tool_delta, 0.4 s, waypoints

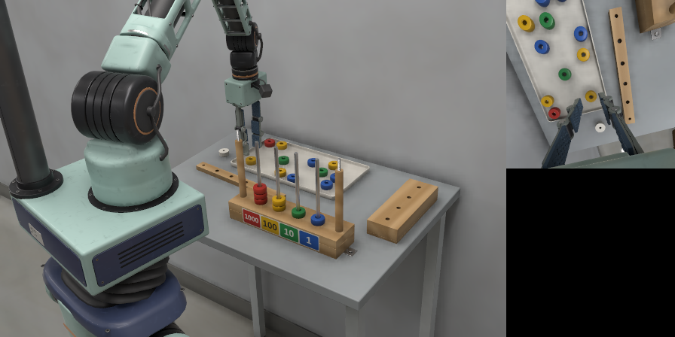R -56 719 1422, 0 100 -1, -63 -1 -78, 39. Base. Camera 781, -3 49 87, 100 7 0

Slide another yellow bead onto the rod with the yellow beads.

R500499531500500500500 B500500500
